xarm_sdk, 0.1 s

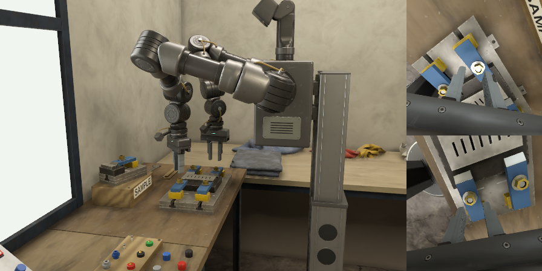R 324 -106 133, 1 0 -100, 100 -10 1, 30. L 416 93 138, 1 0 -100, 66 -75 1, 30. Base. Camera -6 1362 542, 24 -95 -21, -97 -25 -1
right.set_servo_cartesian([324.1, -105.8, 132.9, 179.6, -0.2, 84.4])
right.set_gripper_position(231)
left.set_servo_cartesian([416.5, 93.5, 138.1, 179.7, -0.1, 41.7])
left.set_gripper_position(231)
base.move(0.0, 0.0, 0.0)

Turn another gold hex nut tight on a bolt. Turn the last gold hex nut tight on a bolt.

right.set_servo_cartesian([352.1, -130.4, 157.8, 179.6, -0.2, 84.5])
right.set_gripper_position(308)
left.set_servo_cartesian([416.0, 129.2, 170.0, 179.8, -0.1, 41.7])
left.set_gripper_position(308)
